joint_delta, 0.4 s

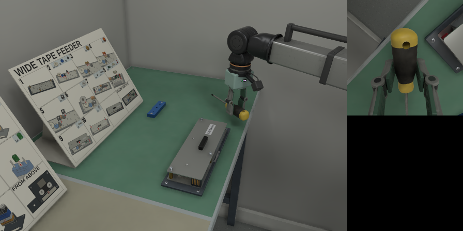R joints 21 93 126 127 0 -93 -158, 713 -261 56, 0 0 -100, 68 73 0, 32. Torso joints 580. Base. Camera 578 673 561, 30 -81 -50, -94 -35 0

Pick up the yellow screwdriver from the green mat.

R500474492492500526475490
